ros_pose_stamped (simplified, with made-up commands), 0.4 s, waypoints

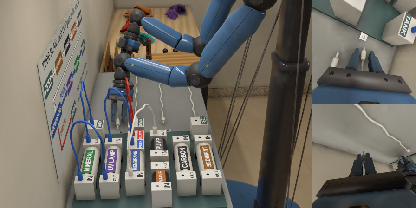R 556 -253 114, 35 35 -87, -71 70 0, 13. L 560 88 31, 12 48 -87, 96 18 23, 29. Base. Camera 423 1472 848, -1 -88 -48, -100 2 -3
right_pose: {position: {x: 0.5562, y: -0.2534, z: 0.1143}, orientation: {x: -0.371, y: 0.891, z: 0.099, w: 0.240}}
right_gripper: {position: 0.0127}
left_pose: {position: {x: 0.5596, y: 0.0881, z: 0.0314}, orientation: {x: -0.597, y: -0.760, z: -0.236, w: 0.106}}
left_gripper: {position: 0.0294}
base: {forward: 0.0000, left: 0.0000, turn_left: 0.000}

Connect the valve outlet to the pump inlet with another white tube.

right_pose: {position: {x: 0.5562, y: -0.2535, z: 0.1144}, orientation: {x: -0.371, y: 0.891, z: 0.099, w: 0.240}}
right_gripper: {position: 0.0005}
left_pose: {position: {x: 0.5595, y: 0.0880, z: 0.0315}, orientation: {x: -0.597, y: -0.759, z: -0.236, w: 0.106}}
left_gripper: {position: 0.0000}
base: {forward: 0.0000, left: -0.0001, turn_left: 0.000}
